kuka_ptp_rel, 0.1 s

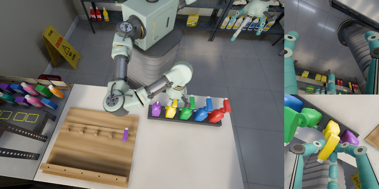R joints 78 53 -64 124 -139 132 -16, 416 -245 215, 6 3 -100, -79 -61 -6, 17, tips 0 -23 146, 8 10 142, -8 10 142. L joints 127 38 -99 98 -103 125 -74, 451 200 416, 0 0 -100, 0 -100 0, 142, tips 0 82 147, 71 -41 147, -71 -41 147. Torso joints 454. Base. Camera 526 -591 879, -34 34 -88, 72 69 -1

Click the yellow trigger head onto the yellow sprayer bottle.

R: GRIP(19.8)
R: SET_thumb({thumb_x 0.0, thumb_y -2.2, thumb_z 0.2})
R: SET_index({index_x 1.3, index_y 1.0, index_z 0.6})
R: SET_middle({middle_x -1.3, middle_y 1.0, middle_z 0.6})
